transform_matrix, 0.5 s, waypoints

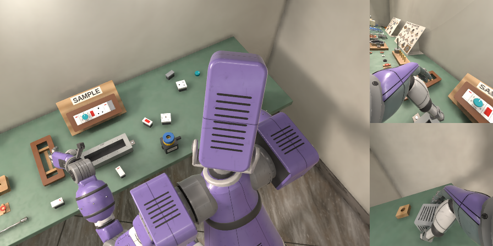R 485 -451 36, 70 -29 -65, -38 -92 -1, 76, tips 15 2 124, 21 92 125, 4 93 125, -12 93 122. L 561 380 130, 67 -31 -67, -42 -91 1, 87, tips 15 5 125, 21 -98 126, 4 -98 126, -13 -99 122. Base. Camera -155 229 1210, 47 -24 -85, -49 -87 -2
right matrix: 0.600 -0.385 0.701 0.485 -0.255 -0.923 -0.289 -0.451 0.758 -0.005 -0.652 0.036; gripper: 0.076; thumb: 0.015 0.002 0.124; index: 0.021 0.092 0.125; middle: 0.004 0.093 0.125; ring: -0.012 0.093 0.122
left matrix: 0.611 -0.418 0.672 0.561 -0.277 -0.908 -0.314 0.380 0.742 0.006 -0.671 0.130; gripper: 0.087; thumb: 0.015 0.005 0.125; index: 0.021 -0.098 0.126; middle: 0.004 -0.098 0.126; ring: -0.013 -0.099 0.122
base: 0.000 0.000 0.000

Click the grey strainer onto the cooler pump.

right matrix: 0.600 -0.385 0.701 0.485 -0.255 -0.923 -0.289 -0.451 0.758 -0.005 -0.652 0.034; gripper: 0.054; thumb: 0.015 0.013 0.124; index: 0.021 0.080 0.125; middle: 0.004 0.083 0.125; ring: -0.012 0.085 0.122
left matrix: 0.611 -0.418 0.672 0.561 -0.277 -0.908 -0.314 0.380 0.741 0.006 -0.671 0.130; thumb: 0.015 0.004 0.125; ring: -0.013 -0.098 0.122
